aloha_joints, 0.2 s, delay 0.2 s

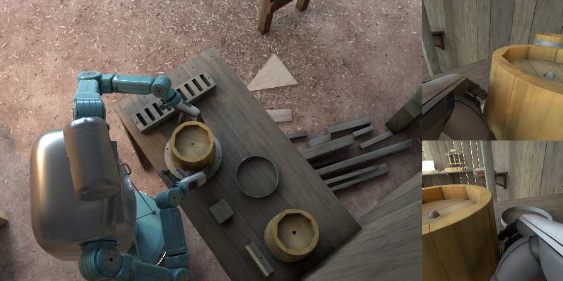R joints 50 21 -84 119 -1 -67 117, 396 96 67, 6 70 -71, 100 -7 1, 80, tips 15 -20 120, 15 108 123, 6 44 75. L joints -8 47 6 120 78 -51 19, 407 245 70, -5 -69 -72, -100 8 -1, 80, tips 14 19 120, 15 -108 123, 6 -43 74. Torso joints 284. Base. Camera 349 -394 1683, 7 34 -94, 99 -16 2
[-0.143, 0.814, 0.107, 2.087, 1.369, -0.894, 0.329, 0.83, 0.014, 0.019, 0.120, 0.015, -0.108, 0.123, 0.006, -0.043, 0.074, 0.872, 0.363, -1.460, 2.084, -0.020, -1.174, 2.038, 0.84, 0.015, -0.020, 0.120, 0.015, 0.108, 0.123, 0.006, 0.044, 0.075, 0.284, 0.000, 0.000, 0.000]

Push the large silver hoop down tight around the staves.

[-0.142, 0.803, 0.087, 2.102, 1.350, -0.890, 0.352, 0.67, 0.031, -0.011, 0.127, 0.020, -0.084, 0.129, 0.006, -0.044, 0.074, 0.868, 0.335, -1.462, 2.066, -0.022, -1.173, 2.044, 0.68, 0.030, 0.015, 0.127, 0.018, 0.084, 0.129, 0.006, 0.044, 0.074, 0.284, 0.000, 0.000, 0.000]
